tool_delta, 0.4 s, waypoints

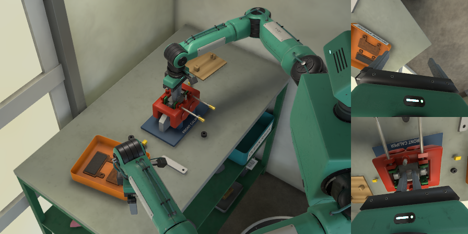R 3 1279 1260, 0 100 0, -58 0 -81, 14. L -128 1212 761, 0 100 0, 3 0 -100, 110. Base. Camera 1415, 0 74 67, 100 0 0

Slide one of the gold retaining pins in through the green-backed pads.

R500500501500500500514 L500500500500500500500 B500500500
